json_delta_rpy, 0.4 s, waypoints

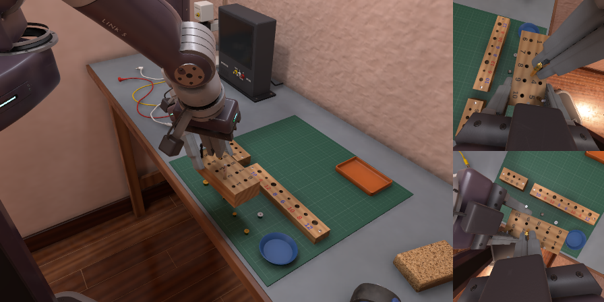R 407 252 171, -2 37 -93, 100 4 0, 5. L 385 282 119, 50 -30 -81, -51 -86 0, 59. Camera 617 -199 549, -31 73 -61, 92 39 1

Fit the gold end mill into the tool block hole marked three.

{"right": {"position": {"x": -0.3, "y": -22.8, "z": -3.8}, "rotation": {"roll": -0.2, "pitch": -0.3, "yaw": -17.2}, "grip": 0.07}, "left": {"position": {"x": 0.1, "y": 0.1, "z": 0.6}, "rotation": {"roll": -0.1, "pitch": -0.2, "yaw": 0.0}, "grip": 0.53}}
